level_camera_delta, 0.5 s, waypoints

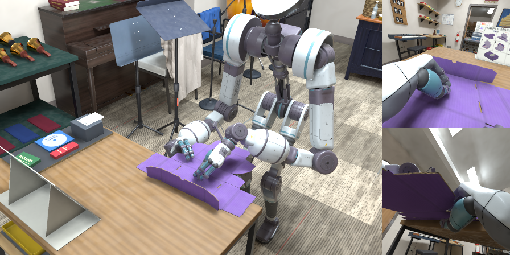R 21 1041 1420, 38 12 -92, -11 -98 -17, 30, tips 21 33 153, 30 83 155, 6 83 155. L 53 1012 1278, -66 74 -11, 5 19 98, 0, tips 21 -50 153, 30 -65 154, 6 -63 153. Base. Camera 1841, 1 52 85, 100 -2 0

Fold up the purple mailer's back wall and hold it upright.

R502501496500499500496t500503500i500496500m500495500 L500512501502500499500t501497500i500502500m500500501
